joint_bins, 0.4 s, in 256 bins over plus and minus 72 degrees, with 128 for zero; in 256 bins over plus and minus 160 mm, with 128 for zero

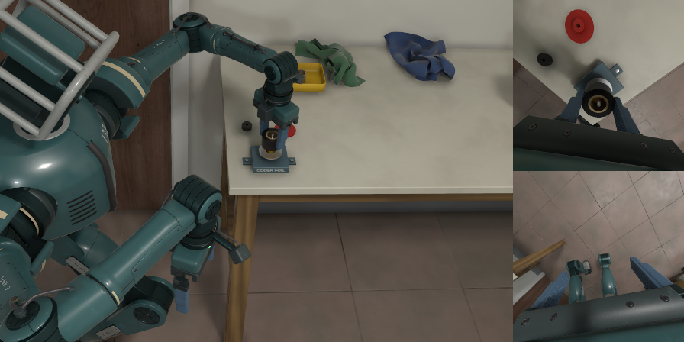R joints 120 40 -94 107 -63 98 -111, 391 -143 208, 0 0 -100, 0 -100 0, 110. L joints 74 80 -62 112 92 -102 88, 382 400 84, 0 0 -100, 85 -53 0, 50. Torso joints 244. Base. Camera 639 -820 1205, -16 69 -71, 95 30 8

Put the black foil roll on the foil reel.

128 128 128 128 128 128 128 255 126 129 127 128 127 131 128 105 128 128 128 128
